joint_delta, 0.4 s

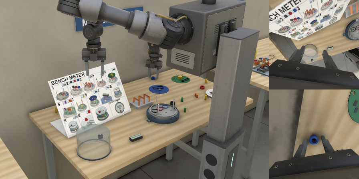R joints 69 15 -126 25 -51 25 5, 630 -362 25, 0 0 -100, -93 -36 0, 48. L joints 120 48 -128 125 -67 8 -63, 431 340 318, 0 1 -100, -71 -71 0, 60. Torso joints 925. Base. Camera -636 1223 893, 61 -67 -43, -73 -68 1

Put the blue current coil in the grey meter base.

R491489484478510516505500 B500500500
